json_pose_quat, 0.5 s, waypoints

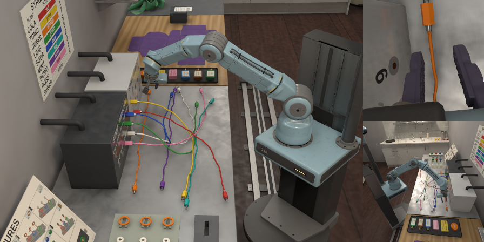R 318 -657 76, -11 -44 -89, -77 60 -20, 30. Base. Camera 1356 788 1128, -53 -62 -58, -74 67 -3
{"arm": {"position": [0.318, -0.657, 0.076], "rotation": [0.148, 0.406, -0.883, 0.182], "gripper": 0.030}, "base": [0.000, 0.000, 0.000]}

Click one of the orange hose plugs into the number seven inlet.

{"arm": {"position": [0.325, -0.665, 0.059], "rotation": [0.152, 0.397, -0.886, 0.183]}}
